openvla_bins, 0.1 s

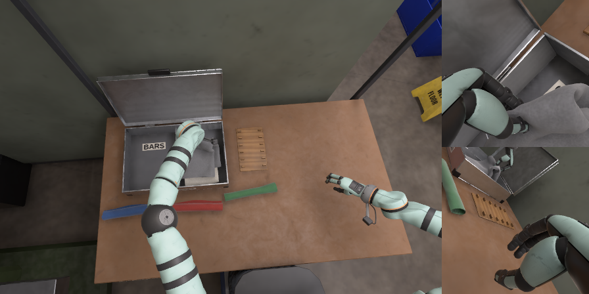R 413 141 940, -26 11 96, -71 -70 -11, 28, tips 13 19 104, 18 60 105, 3 59 105. L -90 -31 1014, 2 53 85, 8 85 -52, 2, tips 7 -27 105, 18 -39 105, 2 -44 106. Base. Camera 1891, 0 -35 -94

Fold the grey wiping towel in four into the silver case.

128 128 128 128 128 128 89 128 128 128 128 128 128 128 128 128 128 127 134 127 128 128 0 128 128 128 128 128 128 128 128 128 128 128 128
